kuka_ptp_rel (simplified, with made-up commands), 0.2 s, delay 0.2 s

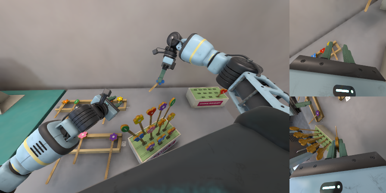R joints 96 41 -78 59 -65 102 -32, 527 -287 233, -26 47 -84, 75 -45 -48, 10. L joints 60 24 -64 113 20 -59 9, 506 -33 181, 69 -55 -47, -72 -50 -48, 32. Torso joints 511. Base. Head -21 43. Camera 99 -30 573, 68 -26 -69, -36 -93 0

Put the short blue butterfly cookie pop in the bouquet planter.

R: PTP_REL {A1 1.43, A2 4.16, A3 -4.11, A4 3.88, A5 -4.18, A6 -0.28, A7 -4.03}
R: GRIP(9.3)
L: PTP_REL {A1 -2.33, A2 4.87, A3 2.75, A4 3.79, A5 3.23, A6 -4.90, A7 4.16}
